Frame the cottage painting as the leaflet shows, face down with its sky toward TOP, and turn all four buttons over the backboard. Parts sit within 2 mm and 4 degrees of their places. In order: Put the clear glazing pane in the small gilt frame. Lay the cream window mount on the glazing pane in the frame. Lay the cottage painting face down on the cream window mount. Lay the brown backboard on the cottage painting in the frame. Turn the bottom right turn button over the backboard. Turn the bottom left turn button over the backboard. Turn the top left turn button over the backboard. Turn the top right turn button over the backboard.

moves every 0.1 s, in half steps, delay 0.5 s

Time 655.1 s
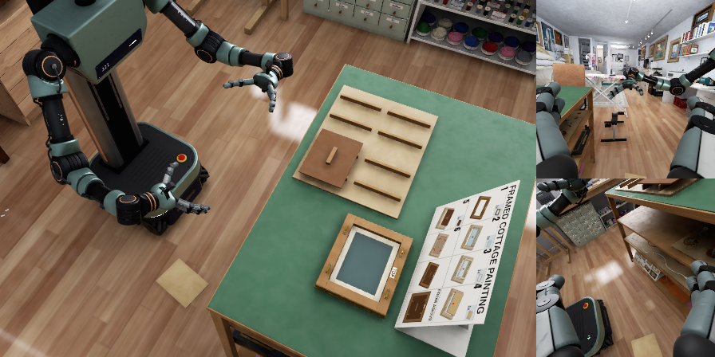C557 R430831459566544561557525421126t500409635i512590636m488590636e331822473 L475804530448481417415499553126t500591635i512410636m488410636e434824615

R499540503e503542501 L498540501e501540497
R499538503e503540501 L498538501e502540499
R498538501e504542499 L499538503e502540499
R498540501e503542501 L499540503e502542499
R498540501e503542501 L498540501e502540499
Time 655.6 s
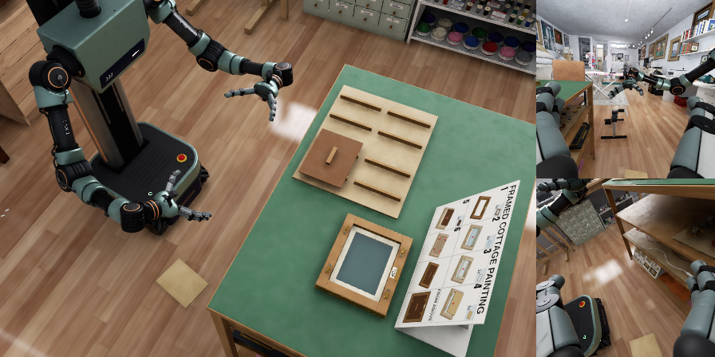C557 R430843459566544561557525421126t500409635i512590636m488590636e331833473 L475816530448481417415499553126t500591635i512410636m488410636e434835615

R498540501e503542501 L498540501e501540497
R498540501e503542501 L498540501e501540497
R498540501e503542501 L498540501e502540499
R499540503e503542501 L498542501e502542499
R499538503e504542499 L498540501e502540499
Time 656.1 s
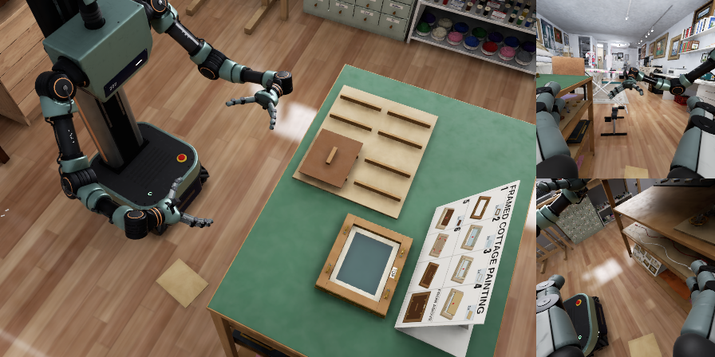C557 R430854459566544561557525421126t500409635i512590636m488590636e331845473 L475827530448481417415499553126t500591635i512410636m488410636e434847615

R498540501e503540501 L498540501e502540499
R498538501e504540499 L498538501e502540499
R500538500e504542499 L498538501e502540499
R500538500e504542499 L499538503e502540499
R498542501e503544501 L499542503e502542499
